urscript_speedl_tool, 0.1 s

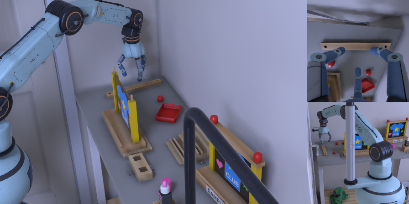R -129 1020 1870, 0 100 1, 99 0 -11, 71, tips 0 -43 146, 38 22 147, -38 22 147. Base. Camera 1100, -3 53 85, 100 5 0

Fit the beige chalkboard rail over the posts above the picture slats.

speedl(in_tool([0.023, -0.038, 0.037, 0.00, 0.00, 0.00]), a=5)
rq_move(127)
set_thumb([0.000, 0.000, 0.000])
set_index([0.000, 0.000, 0.000])
set_middle([0.000, 0.000, 0.000])
set_base([0.000, 0.000, 0.00])
